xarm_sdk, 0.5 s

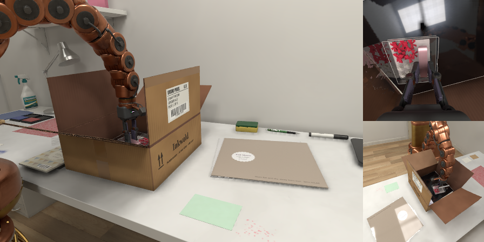R 531 -143 50, -3 0 -100, -97 23 3, 19. Camera -127 -743 374, 83 47 -29, 48 -88 -5
arm.set_servo_cartesian([531.1, -143.2, 50.2, 178.5, -0.2, -103.2])
arm.set_gripper_position(165)

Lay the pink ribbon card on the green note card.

arm.set_servo_cartesian([531.3, -143.2, 81.2, 178.5, -0.1, -103.2])
arm.set_gripper_position(136)
